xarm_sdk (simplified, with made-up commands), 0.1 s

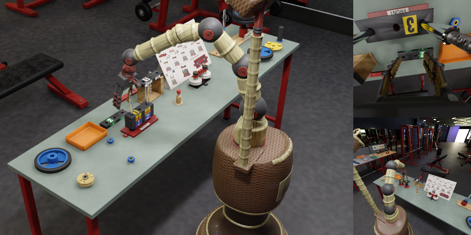R 658 206 127, 23 2 -97, 15 99 5, 70. Base. Camera -687 1802 1463, 44 -69 -57, -84 -54 1
arm.set_servo_cartesian([657.9, 206.2, 127.1, 176.9, 12.8, 170.6])
arm.set_gripper_position(449)
base.move(0.0, 0.0, 0.0)

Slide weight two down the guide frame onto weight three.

arm.set_servo_cartesian([673.9, 208.4, 120.0, 179.5, 12.6, 188.1])
arm.set_gripper_position(461)
